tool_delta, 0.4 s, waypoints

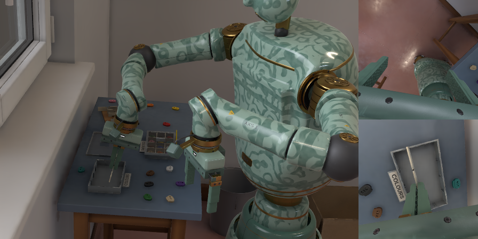R -132 812 1395, -21 98 -3, -98 -21 3, 1. L 98 678 1060, 0 100 1, -39 0 92, 110. Base. Camera 868, 3 42 91, 100 -7 0

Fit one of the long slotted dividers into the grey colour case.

R500499505500501500499 L499500499 B500500500
